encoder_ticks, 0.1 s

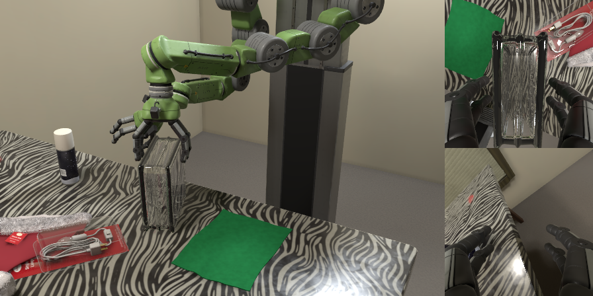R joints 5 -32 61 71 101 107 -10, 436 -409 822, 9 -72 -68, -82 33 -46, 91, tips 18 -54 147, 18 54 146, -18 54 146, -18 -54 146. L joints -32 55 18 29 130 118 -75, 649 -112 925, 19 9 -98, 40 -92 0, 99, tips 18 58 147, 18 -58 147, -18 -58 147, -18 58 147. Torso joints 663. Camera 1542 574 1471, -79 -45 -43, -49 87 -1
2105,1684,2744,2855,3193,3260,1934,91,18,-54,147,18,54,146,-18,54,146,-18,-54,146,1679,2678,2258,2377,3530,3390,1191,99,18,58,147,18,-58,147,-18,-58,147,-18,58,147,663

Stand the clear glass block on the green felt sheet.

2105,1684,2744,2855,3194,3260,1935,92,18,-54,146,18,54,146,-18,54,146,-18,-54,146,1679,2668,2237,2387,3549,3356,1214,85,18,54,147,18,-51,147,-18,-51,147,-18,53,147,663
